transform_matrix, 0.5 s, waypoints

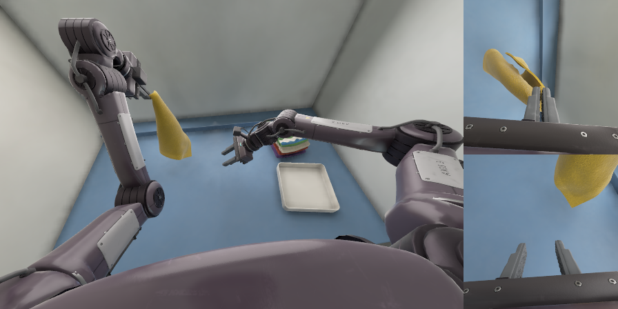R 501 -44 157, 9 72 -69, 99 -4 9, 43. L 633 197 394, 48 -5 -87, 87 -11 48, 3. Base. Camera 130 -13 689, 59 -9 -81, -16 -99 0
right matrix: -0.035 0.995 0.094 0.501 0.696 -0.044 0.716 -0.044 0.717 0.091 -0.691 0.157; gripper: 0.043
left matrix: 0.121 0.868 0.482 0.633 0.993 -0.109 -0.052 0.197 0.007 0.485 -0.875 0.394; gripper: 0.003
base: 0.000 0.000 0.000

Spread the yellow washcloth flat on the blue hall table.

right matrix: -0.035 0.995 0.095 0.502 0.696 -0.044 0.716 -0.043 0.717 0.091 -0.691 0.157
left matrix: 0.122 0.871 0.476 0.633 0.993 -0.110 -0.053 0.197 0.006 0.479 -0.878 0.394; gripper: 0.004
base: 0.000 0.001 0.001
